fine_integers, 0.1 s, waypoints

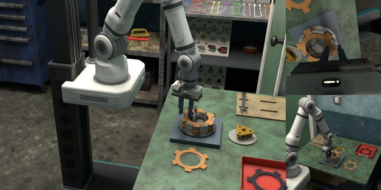R 413 -150 79, -1 0 -100, -97 24 1, 28. Base. Camera 555 -1464 890, -20 85 -49, 97 24 1
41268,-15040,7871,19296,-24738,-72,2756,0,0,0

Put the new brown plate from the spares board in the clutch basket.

41301,-15046,6248,19249,-24720,-30,0,-59,-1,-2
